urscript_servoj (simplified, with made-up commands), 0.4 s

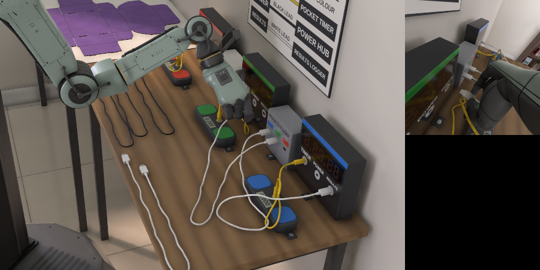R joints -46 18 97 -33 -95 84, 561 343 850, 16 26 -95, 76 -65 -5, 4, tips 23 39 129, 24 70 131, 8 54 75, -13 52 67. Torso joints 620. Base. Camera 1005 -902 1702, -34 75 -57, 90 43 4
servoj([-0.8011, 0.3093, 1.6984, -0.5813, -1.6539, 1.4668])
rq_move(247)
set_thumb([0.023, 0.039, 0.129])
set_index([0.024, 0.070, 0.131])
set_middle([0.008, 0.054, 0.075])
set_ring([-0.013, 0.052, 0.067])
set_torso([0.620])
set_base([0.000, 0.000, 0.0000])

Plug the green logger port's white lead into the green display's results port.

servoj([-0.8017, 0.3109, 1.6607, -0.5839, -1.6280, 1.4934])
rq_move(255)
set_thumb([0.023, 0.048, 0.125])
set_index([0.026, 0.060, 0.126])
